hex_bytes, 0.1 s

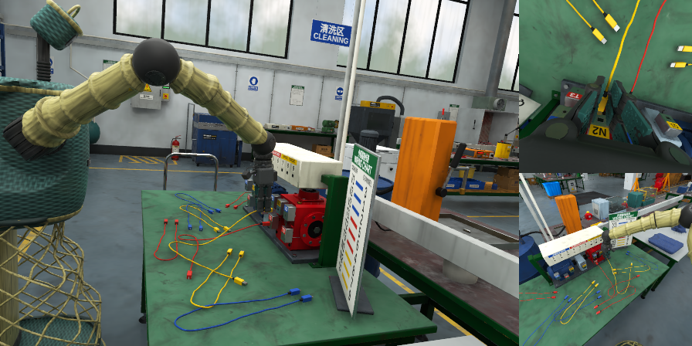R 48 363 1289, 9 99 4, -31 -1 95, 13. Base. Camera 533, 2 18 98, 100 -10 0

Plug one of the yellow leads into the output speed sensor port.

7E180E80180D7F37E3FF9800800800
